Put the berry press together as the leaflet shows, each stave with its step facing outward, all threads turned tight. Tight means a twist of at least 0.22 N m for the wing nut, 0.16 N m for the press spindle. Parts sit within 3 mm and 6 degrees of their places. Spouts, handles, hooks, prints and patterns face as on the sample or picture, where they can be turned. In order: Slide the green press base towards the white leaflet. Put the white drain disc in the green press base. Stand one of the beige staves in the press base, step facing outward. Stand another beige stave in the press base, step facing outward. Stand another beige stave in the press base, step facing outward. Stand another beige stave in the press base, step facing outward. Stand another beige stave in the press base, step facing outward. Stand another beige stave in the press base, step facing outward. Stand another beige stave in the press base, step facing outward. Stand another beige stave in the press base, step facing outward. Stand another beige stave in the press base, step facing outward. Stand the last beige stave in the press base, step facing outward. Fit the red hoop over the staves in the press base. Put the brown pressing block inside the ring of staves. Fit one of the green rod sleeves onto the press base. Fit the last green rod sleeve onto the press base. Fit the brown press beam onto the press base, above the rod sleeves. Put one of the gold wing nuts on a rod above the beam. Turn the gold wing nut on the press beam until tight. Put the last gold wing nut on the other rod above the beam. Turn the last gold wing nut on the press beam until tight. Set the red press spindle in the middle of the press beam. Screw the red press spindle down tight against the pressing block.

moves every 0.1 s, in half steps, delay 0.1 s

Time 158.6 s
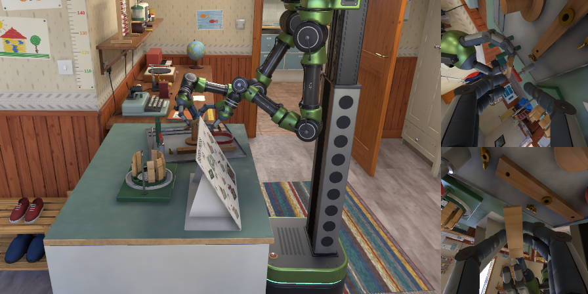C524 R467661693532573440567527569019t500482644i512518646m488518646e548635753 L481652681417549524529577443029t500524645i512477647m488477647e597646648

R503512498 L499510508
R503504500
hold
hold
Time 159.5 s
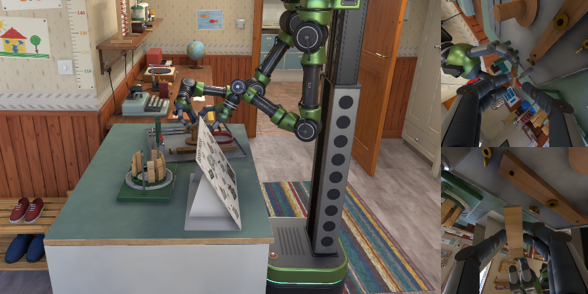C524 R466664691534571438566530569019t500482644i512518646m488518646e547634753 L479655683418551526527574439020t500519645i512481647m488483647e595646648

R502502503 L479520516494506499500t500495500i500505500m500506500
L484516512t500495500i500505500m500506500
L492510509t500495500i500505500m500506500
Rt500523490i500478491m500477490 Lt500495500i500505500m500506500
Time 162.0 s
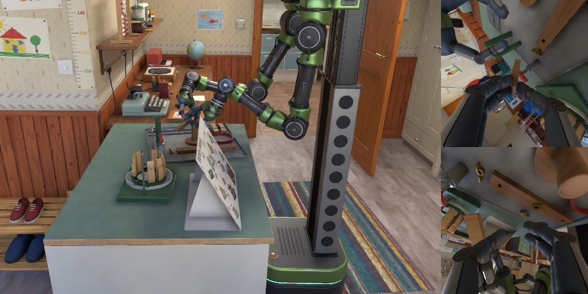C524 R467661704528577442570525567030t500476645i512523646m488524647e551636756 L464651677419553527526572436002t500510644i512490646m488491647e584646652

R542514599528524504500 L389452436471508482500
R542516599530524503500 L392458429466510478500
R543518598530524503500 L391462424464512472500
R542520596530524503500 L394468419464514469500
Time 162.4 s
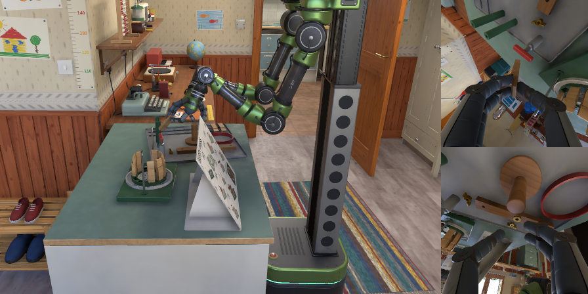C524 R474664722518587454580515559031t500476645i512523646m488524647e564642760 L443643665428567521529556422002t500510644i512490646m488491647e554639656

R543522598530524503500 L396474415465514466500
R542524596528522504500 L403484410468514464500
R542524596529522506500 L408494404468514461500
R542526596529524506500 L424510402472512459500
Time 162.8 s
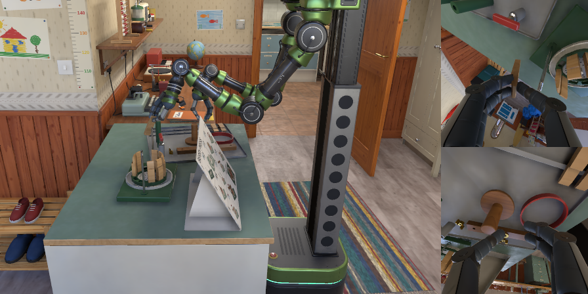C524 R479667736511593465586509550031t500475645i512523646m488524647e572644762 L428641652443581514531537412002t500510644i512490646m488491647e537630655

R542528596531524504500 L446528401473512458500
R541532594530524503500 L476550411479512458500
R542536593530524503500 L508566427481512462500
R542542589530524503500 L528574447486508468500t500476486i500522488
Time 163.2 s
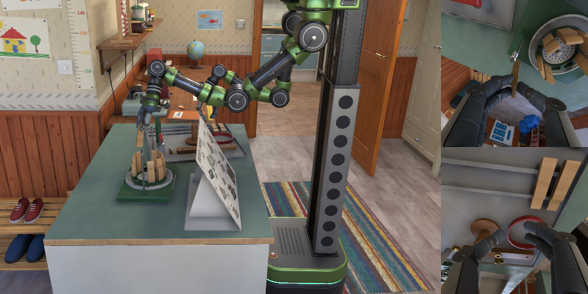C524 R486672751505598479592504539031t500475645i512523646m488524647e582646762 L420646636465594505531517406002t500510644i512490646m488491647e521616651

R539550586529524506500 L532570463490506477500
R534556572526520505500 L528562477495502486500
R525560556522516503500 L520556483
R516554535516512501500 L514546485
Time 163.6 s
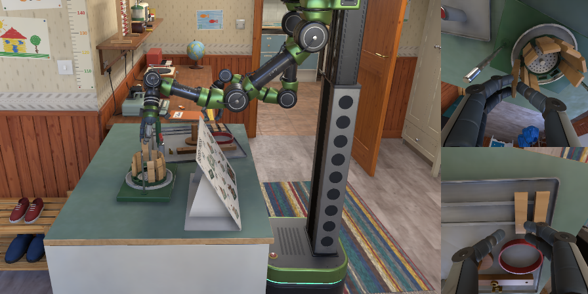C524 R491679765500600494596501528031t500475645i512523646m488524647e592646761 L424657629478597501529508405002t500510644i512490646m488491647e519614649

R509540518 L509532488
R504526509 L507520492
hold
hold
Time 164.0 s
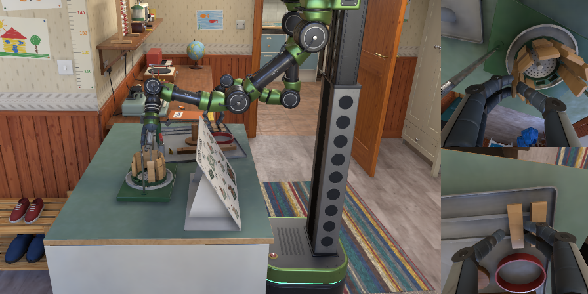C524 R492686768500600500597500524031t500475645i512523646m488524647e596646760 L425663627478598501530508405002t500510644i512490646m488491647e521616648

L504500502
hold
R503502500
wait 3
R502502503
hold
hold
R502504503
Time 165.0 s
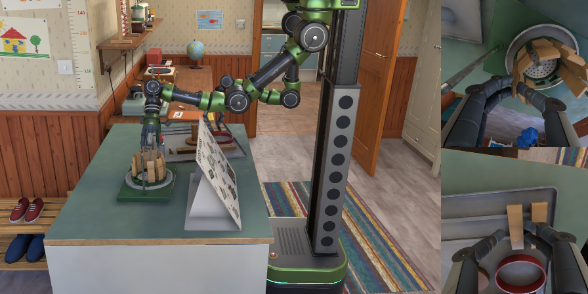C524 R492686768500600500597500524031t500475645i512523646m488524647e596646760 L425663627478598501530508405002t500510644i512490646m488491647e521616648

hold
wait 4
R501506502 L506500501500502500500
R501510502501500502500 L506500501501502502500
R501512502 L507500500502504503500
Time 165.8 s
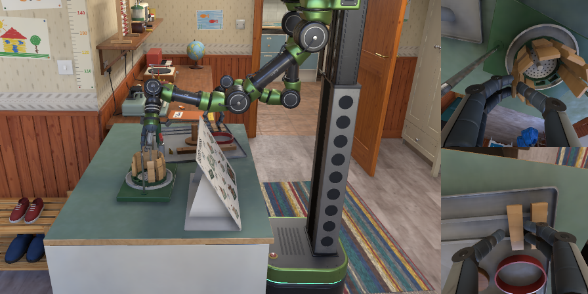C524 R492686768500600500597500524031t500475645i512523646m488524647e596646760 L425663627478598501529508405002t500510644i512490646m488491647e521616648

R501514502
R500512500
R497510500 L506500501500502503500
R493506500 L503502500
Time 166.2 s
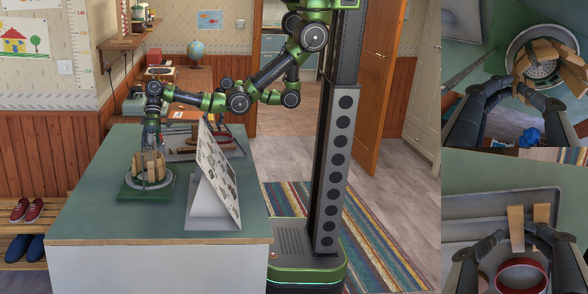C524 R492688768500600500597500524031t500475645i512523646m488524647e596646760 L425663626477597503528509404002t500510644i512490646m488491647e522617647

R490504500 L503506500
R489502498 L504506502501500502500
R489502498 L504506502
R492502499 L506506501
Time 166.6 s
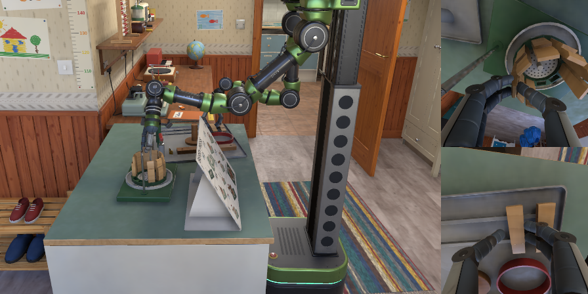C524 R490689767500600500597500524031t500475645i512524646m488524647e594646761 L425664626476597503527510404002t500510644i512490646m488491647e523618647

L506508501
R498502501 L506508501t500476487i500523487
R502504503 L504508502
R505506504 L504506502
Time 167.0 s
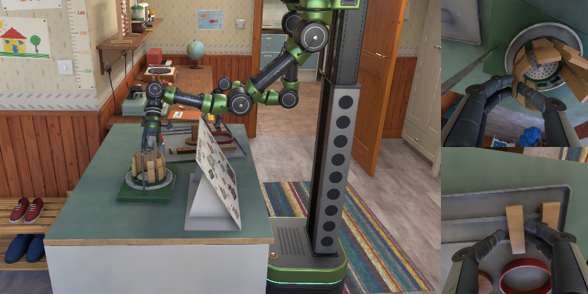C524 R489689767500600500597500524031t500475645i512524646m488524647e594646761 L425666626476597503527510404002t500510644i512490646m488491647e523618647

R505510504 L504506502
R504512502 L504506502
R504512502 L504506502
R502510503 L504506502
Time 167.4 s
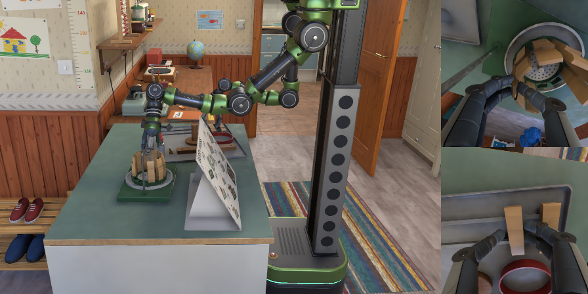C524 R489690767500600500597500524031t500475645i512524646m488524647e594646761 L425667626476597503527510404002t500510644i512491646m488491647e523618647

R502508503
hold
hold
hold
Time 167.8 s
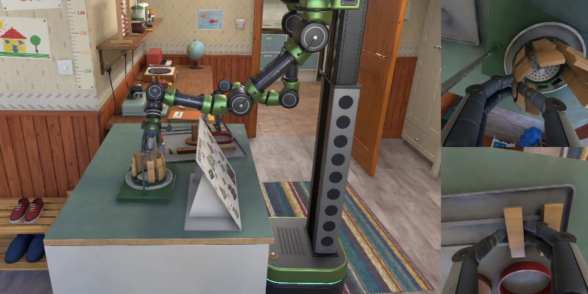C524 R489691767500600500597500524031t500475645i512524646m488524647e594646761 L425668626476597503527510404002t500510644i512491646m488491647e523618647

Rt500503500i500497500m500496500 Lt500482491i500517491m500518492
R502502503t500504500i500496500m500495500 Lt500494498i500506498m500506498
Rm500495500 Lt500501500i500499500m500499500
R502500503t500504501i500496501m500495500 L504498502t500502500i500498500m500498500
R501496502t500499501i500496501m500495500 L504492502t500503500i500497500m500497500
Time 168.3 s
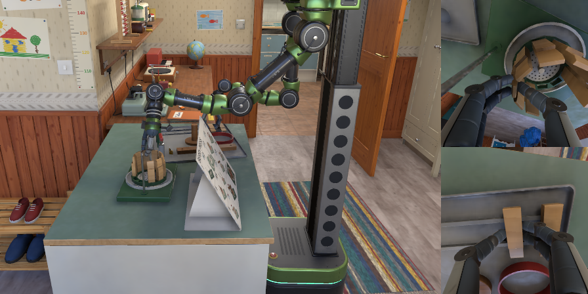C524 R489691768500600500597500524024t500479645i512520646m488520647e594646761 L425668626476597503527510404006t500512645i512489647m488489647e523618647

R503488500t500501500i500501500m500499500 L504480502t500504500i500496500m500496500
R502472499497498500500t500511495i500493497m500492497 L507460500497504502500t500512500i500490500m500488499
R502456496493492498500t500523490i500486494m500485494 L515440496492508506500t500509500m500490499
R502438489486480495500t500528485i500479491m500478490 L530422497481520512500i500493500
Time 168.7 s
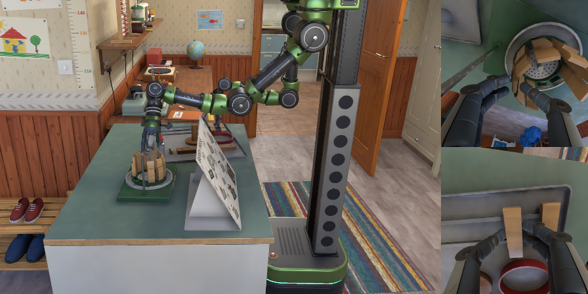C524 R489687767500600499597500525021t500481645i512519646m488518647e593646761 L426662626475597502526509404024t500522645i512481647m488480646e524619647

R500430477478468491500t500526487 L548412504472534516500m500497500
R499428458473458488500t500525488i500478491m500477490 L568412524464550515500
R495432444469452486500t500524489 L583420548460560510500i500499500
R493440428466448485500 L594434572461568504500
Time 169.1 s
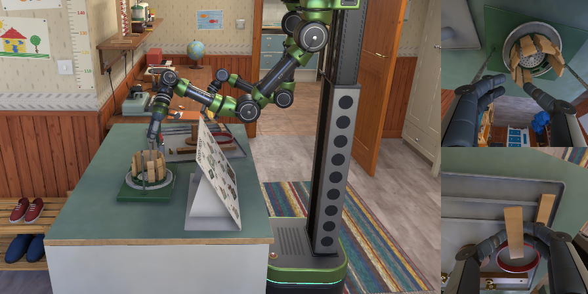C524 R489677762506599489591499541019t500482644i512519646m488519647e588646762 L433650627467594494507496400028t500523645i512478647m488477646e532626649

R492450419464448485500 L599450588462572499500t500501500
R491460412462448483500 L602468596463576498500
R492466409462448483500 L606484601463576500500
R491472404464446485500 L608496601462576506500
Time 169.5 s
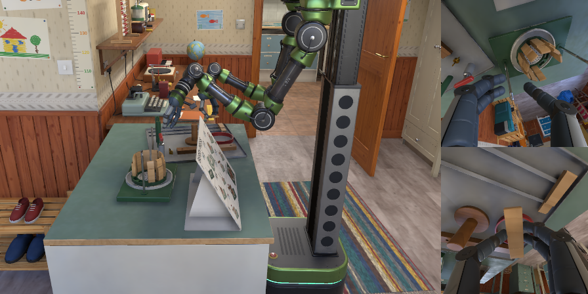C524 R488669748520594474576502566019t500482644i512519646m488519647e575645764 L448642641463592488467475409029t500524645i512477647m488477646e549637655

R492476403464446485500 L608504601461576512500
R491482402464448485500 L608510601461578514500
R491484402464448485500 L607518600458578517500
R490488400464448485500 L607524600458576517500
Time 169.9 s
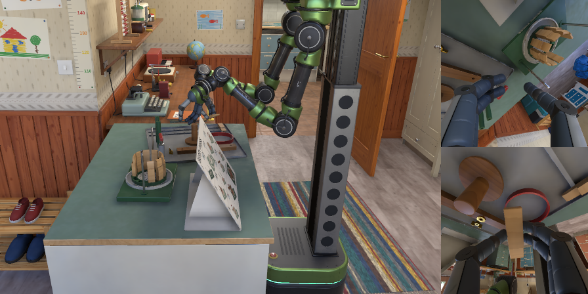C524 R486665732538585464553511584019t500482644i512519646m488519647e562641763 L465642657452587486435455439030t500524645i512477647m488477646e573645655

R492490399465450486500 L608530597456574518500
R492494399469456488500 L609530596455572516500
R492494399474464489500 L612528593454572515500
R493496398482474493500 L614526592452570513500
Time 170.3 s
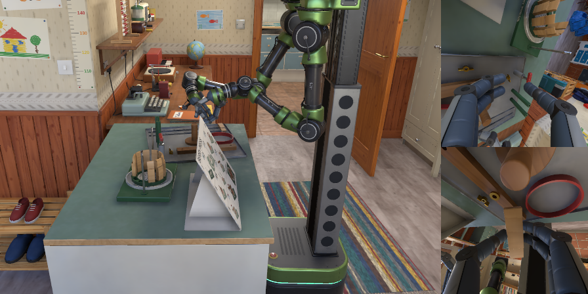C524 R485663713556574463528526593019t500482644i512519646m488519647e546634757 L484647674437577488424436489030t500524645i512477647m488477646e604645642

R494498399489484496500 L610526587454566512500
R497504402 L588532574461556512500
R496506408 L563536558470544510500
R499508428 L530536537482528506500
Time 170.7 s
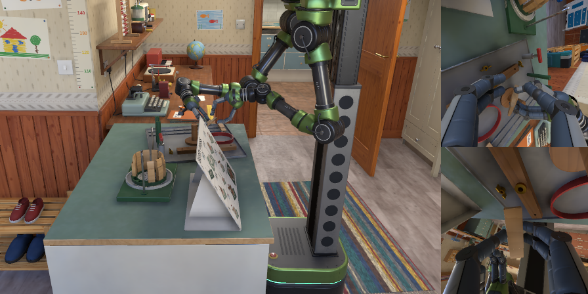C524 R484663696561571464521529593019t500482644i512519646m488519647e541630751 L499650686429570493431433529030t500524645i512477647m488477646e614641628

R498508451 L511528522
R501506474498502501500 L501518512496506501500
R502504489
L501506504
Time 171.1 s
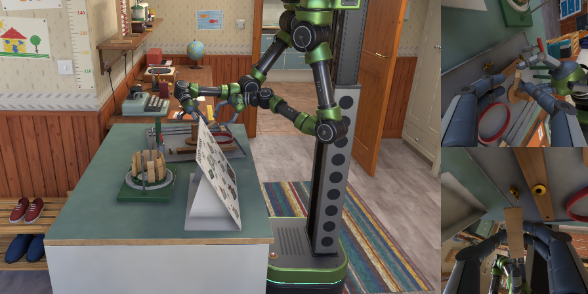C524 R483664690561571463522530593019t500482644i512519646m488519647e540629748 L499654689428569494434434536030t500524645i512477647m488477646e614640626

R503500500 L502504503
Rt500523490i500478490m500476489
hold
hold
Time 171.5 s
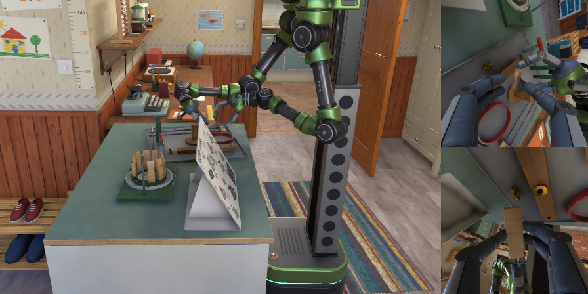C524 R483664689560571463522530593019t500482644i512519646m488518647e540629748 L499654689428569494434434537030t500524645i512477647m488477646e614640627

R504500502
hold
R506498501 L506504505
hold
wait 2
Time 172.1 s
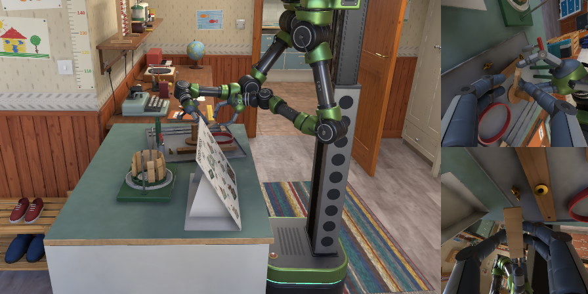C524 R483664689560571463522530593019t500482644i512518646m488518646e540629748 L499654689428569495434434537030t500524645i512477647m488477646e614640626

L501506504499500498500t500497500i500504500m500504500
L495510504499502498500t500496500i500505500
L487516502498502497500i500505500m500504500
L481522502498504497500t500496500i500505500m500504500
L482522503t500496500i500505500m500504500
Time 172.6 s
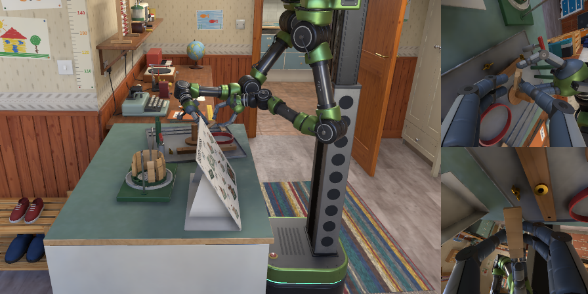C524 R483664689560571463522530593019t500482644i512518646m488518646e540629748 L498656689428570495434435538022t500521645i512482647m488481646e614641628

L485518504497504500500i500505500m500504500
L492510503497502500500t500496500i500505500m500504500
Lt500496501i500505500m500504500
L504504505i500505500m500504500
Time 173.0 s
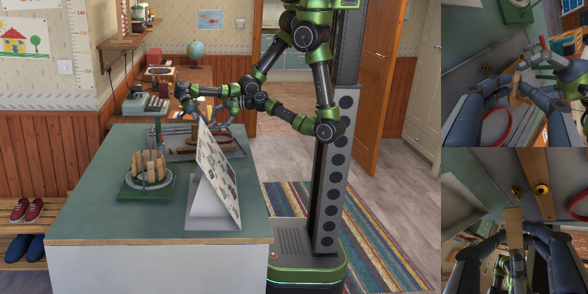C524 R483664689560571463522530593019t500482644i512518646m488518646e540629748 L494658689429570495434436540011t500515645i512488647m488486646e614641631

Lt500496500i500505500m500505500
Lt500497500i500505500m500505500
Lt500500499i500501499m500505500
Lt500495498i500505498m500503499
Lt500484492i500513494m500510495
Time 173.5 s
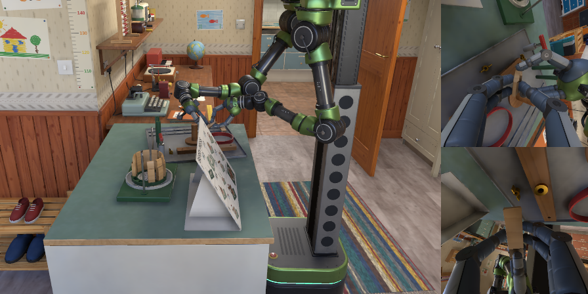C524 R483664689560571463522530593019t500482644i512518646m488518646e540629748 L495658689429570495434436540006t500514646i512491647m488490647e614641631

Lt500474486i500520490m500517491
Lt500472484i500522488m500520489
Rt500512496i500489496m500488496 L505502504
R504498502t500501500i500499500m500499500 L505500504t500474486
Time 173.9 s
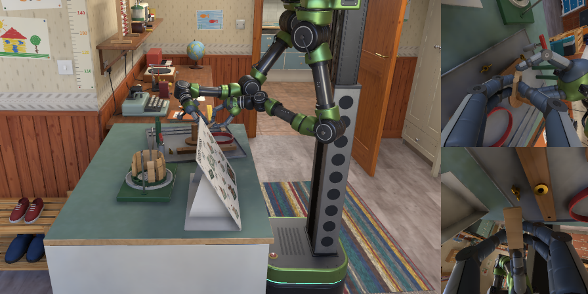C524 R483664689560571463522530593020t500481644i512518646m488518647e540629748 L494658689429570495434436540002t500512644i512492646m488492646e614641631

Rt500499500i500501500m500501500
Rt500498500i500502500m500502500
R502498503t500498500i500502500m500502500 L508502501
R499496506 L513506498
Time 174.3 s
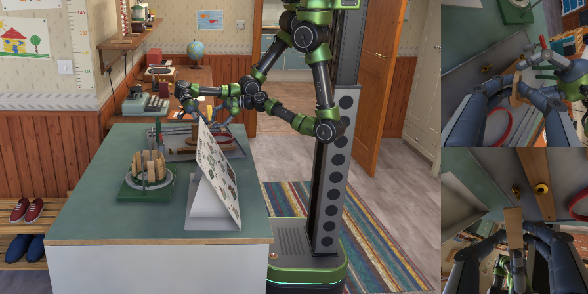C524 R483664689560571463522530593025t500479645i512521646m488521647e540629748 L495658689429570495434436540002t500512644i512492646m488492646e614641631

R494492509 L512506486502496496500
R490486517501502502500 L503502468506490491500
R491484532504508502500 L482490446508478484500
R496488548511516504500m500502500 L455478424513468478500
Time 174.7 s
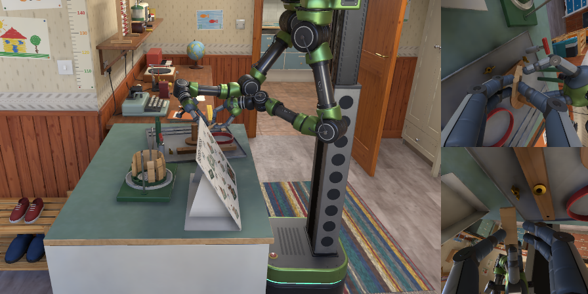C524 R482662690560571463522530593027t500478645i512522646m488521647e539629748 L495658685431573494431438536002t500512644i512492646m488492646e615641630

R505496564515522506500t500499500i500501500 L434470412516458471500
R514504575519528508500t500498500i500502500 L422464406518450467500
R521512582520530507500 L414460405518446467500
R525516584522532509500 L409458406519442466500
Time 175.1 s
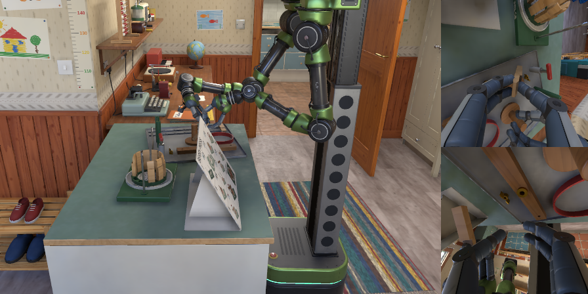C524 R482662702551577462535522591030t500476645i512523646m488523647e547634754 L483653668449585486414450509002t500512644i512492646m488492646e604645645

R527518582522532509500 L406458405519442466500
R528518581522534509500 L403458408519444466500
R528518581522534509500t500499500 L402458406519448468500
R530520583523532510500 L402460406520454470500
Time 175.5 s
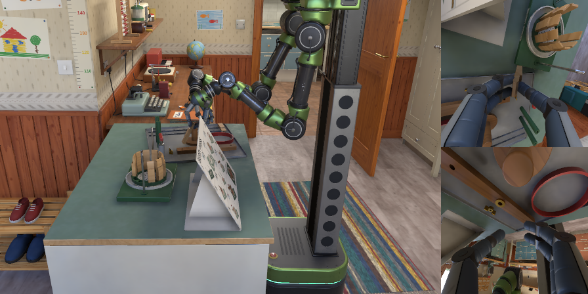C524 R485665714541583463549514586031t500476645i512524646m488523647e556639757 L469648654469594484408466480002t500512644i512492646m488492646e582646652

R530520583523532510500 L405462404523458470500
R530520583523532510500 L409466398524464472500
R530522580522532509500 L411468394524468472500
R530522580522534509500 L412472393524474475500
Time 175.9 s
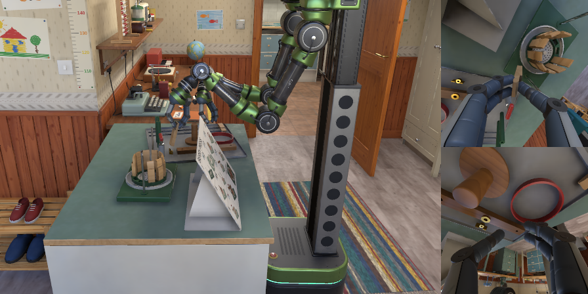C524 R489668727529590467564507577031t500475645i512524646m488523647e568643760 L454642638489599491412486455002t500512644i512492646m488492646e553639652

R530522580522534509500 L412476396519478478500
R528522581524534509500 L409482398515484484500
R528524581524532509500 L408492401509488488500
R528524581522532509500 L410506403506492491500
